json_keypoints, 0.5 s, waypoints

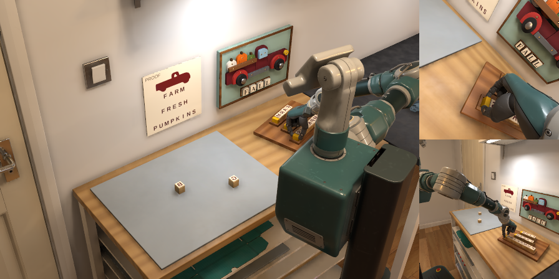R 389 -526 48, -5 3 -100, 100 -6 -5, 11, tips 15 28 124, 15 64 125, 7 45 62, -10 42 56, -22 42 51. Base. Camera -325 937 1220, 48 -64 -60, -80 -61 0
{"arm": {"points": [395.5, -529.8, 168.2, 373.8, -525.3, 49.2, 405.0, -527.2, 47.6], "thumb": [15.0, 28.1, 124.5], "index": [15.5, 63.7, 125.5], "middle": [6.8, 45.0, 62.1], "ring": [-10.4, 42.4, 55.9], "little": [-21.8, 41.5, 50.9]}, "base": [0.0, 0.0, 0.000]}

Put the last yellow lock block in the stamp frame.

{"arm": {"points": [391.8, -530.6, 165.4, 372.4, -526.1, 46.0, 404.2, -528.1, 45.0], "thumb": [15.1, 27.0, 124.5], "index": [15.6, 64.6, 125.4], "ring": [-10.6, 42.7, 55.6], "little": [-21.4, 41.5, 50.9]}, "base": [0.1, 0.0, 0.000]}
